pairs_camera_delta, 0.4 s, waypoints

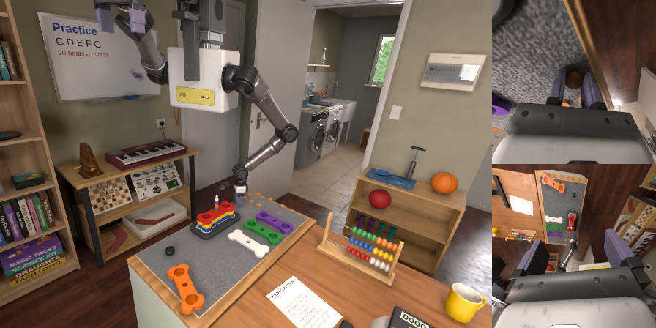R -317 -349 637, -6 92 39, -92 -20 33, 94. L -41 203 1408, -6 92 38, -23 -38 90, 28. Base. Camera 763, 6 -92 -39

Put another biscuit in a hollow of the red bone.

L: position x=-31 y=-47 z=-124 grip=-1 | base forward=+0 left=+0 turn_left=+0.0
